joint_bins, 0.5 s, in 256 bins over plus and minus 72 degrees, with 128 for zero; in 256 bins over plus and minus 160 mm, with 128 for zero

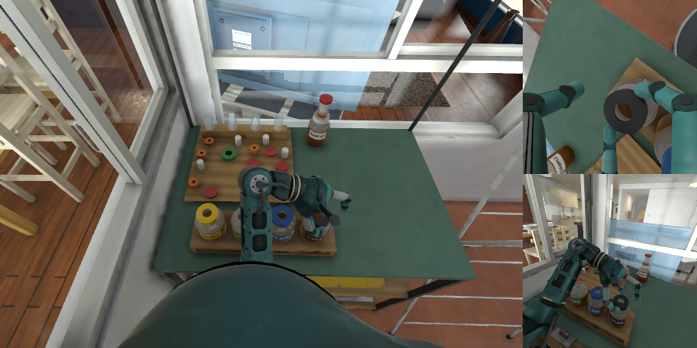R joints 7 9 122 -76 -101 -130, 366 -219 167, -6 -53 -85, 8 84 -53, 72, tips 0 -45 152, 38 22 152, -38 22 152. Torso joints 657. Base. Head -8 55. Camera 101 -10 761, 57 -8 -82, -14 -99 0

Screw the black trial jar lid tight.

132 115 145 150 150 115 133 128 128 128 129 128 128 128 128 128 128 128 128 128 128 128
